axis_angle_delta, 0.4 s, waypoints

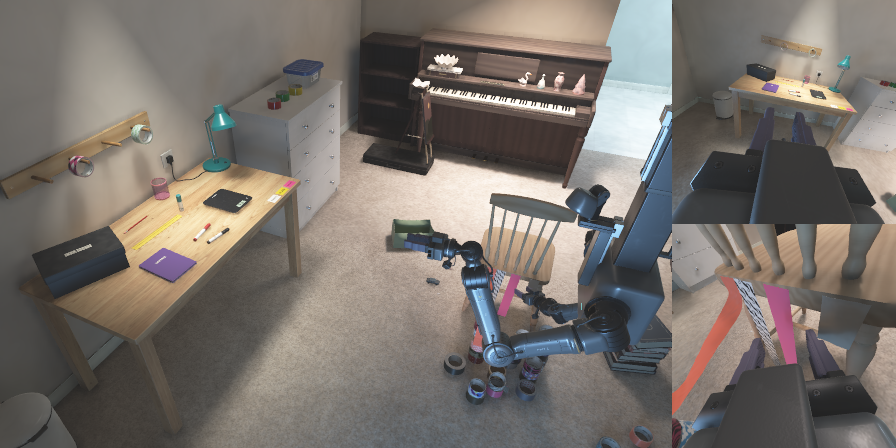R 228 -536 359, 58 -74 -33, -79 -62 0, 60. L 701 246 1116, 100 1 -7, 1 -100 0, 28. Base. Camera 446 1465 2077, 32 -74 -59, -92 -40 0

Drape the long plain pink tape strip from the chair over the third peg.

right position: 3.1 -3.8 -5.7; rotation: 0.14 0.27 -0.95 0.5
left position: 0.0 0.0 0.0; rotation: -0.08 -0.86 -0.50 0.1
base: 0.0 0.0 0.0
